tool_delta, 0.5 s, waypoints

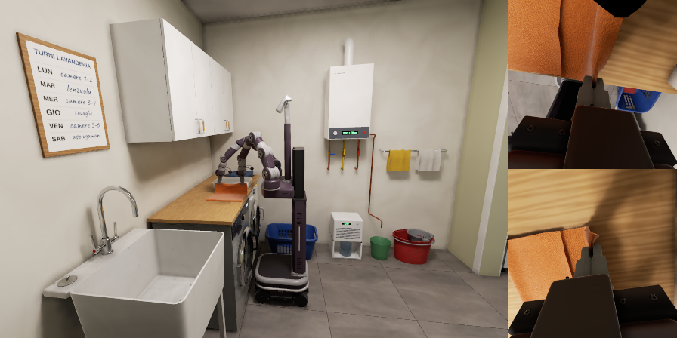R -330 508 1974, -24 97 5, 18 0 98, 4. L -118 509 1935, -1 100 1, 18 -1 98, 5. Base. Camera 1484, -1 19 98, 100 3 0

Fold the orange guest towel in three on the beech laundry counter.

R502427486501500499499 L499430485500499499495
